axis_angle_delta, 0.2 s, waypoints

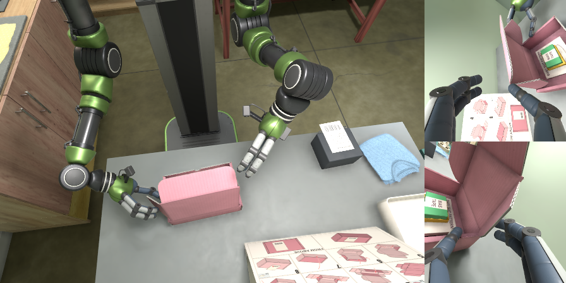R 549 -132 129, 63 76 -18, 62 -35 71, 54, tips 0 -66 145, 12 4 144, -12 4 144. L 508 131 276, 64 -64 -42, -47 11 -88, 44, tips 0 31 146, 12 -30 146, -12 -30 146. Base. Camera 708 51 819, -46 1 -89, 12 99 -5

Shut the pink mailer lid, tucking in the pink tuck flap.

right position: -0.5 -0.3 0.5; rotation: 0.07 -1.00 0.00 8.9; gripper: 5.3; index: 0.0 0.1 0.0; middle: 0.0 0.0 0.0
left position: 0.7 -0.6 0.7; rotation: -0.14 0.50 0.86 4.1; gripper: 4.4; thumb: 0.0 0.0 0.0; index: 0.0 0.0 0.0; middle: 0.0 0.0 0.0
